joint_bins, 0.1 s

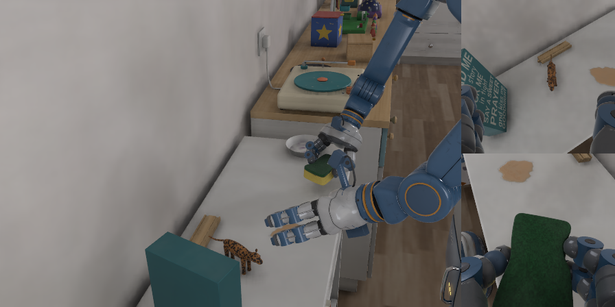R joints 22 36 -2 118 68 31 -66, 472 -181 70, 37 62 -70, 90 -43 10, 47, tips 0 -35 115, 15 34 116, -15 35 117. L joints 13 9 -11 141 -52 -32 83, 455 245 205, 81 -27 -52, -43 -88 -21, 115, tips 0 72 116, 15 -71 117, -15 -71 117. Torso joints 23. Camera 356 908 681, 28 -84 -47, -95 -30 -5

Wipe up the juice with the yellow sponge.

128 128 128 128 128 128 128 68 128 128 128 128 128 128 128 128 128 128 128 128 128 128 128 128 255 128 128 128 128 128 128 128 128 128 128
